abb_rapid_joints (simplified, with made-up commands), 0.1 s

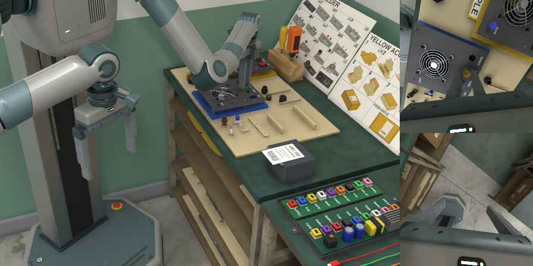R joints 66 49 -69 129 -100 102 -104, 467 -232 300, 0 0 -100, 0 -100 0, 128. L joints 38 6 94 106 -39 -105 -105, 253 638 69, 0 -1 -100, -3 100 -1, 24. Torso joints 840. Base. Camera 1230 -819 1027, -52 64 -57, 77 64 1
T_ROB_R: MoveAbsJ [66.5,49.4,-68.5,129.1,-99.9,101.8,-104.2], v10, fine, tool0;
T_ROB_R: g_MoveTo 128.0;
T_ROB_L: MoveAbsJ [37.6,5.8,94.2,105.9,-39.2,-104.8,-105.0], v10, fine, tool0;
T_ROB_L: g_MoveTo 24.1;
Set_torso [840.3];
Set_base [0.0,0.0,0.0];

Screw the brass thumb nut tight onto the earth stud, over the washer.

T_ROB_R: MoveAbsJ [66.5,49.4,-68.5,129.1,-99.8,101.8,-104.2], v10, fine, tool0;
T_ROB_L: MoveAbsJ [29.2,5.5,86.9,106.2,-30.4,-110.3,-130.8], v400, fine, tool0;
T_ROB_L: g_MoveTo 20.2;
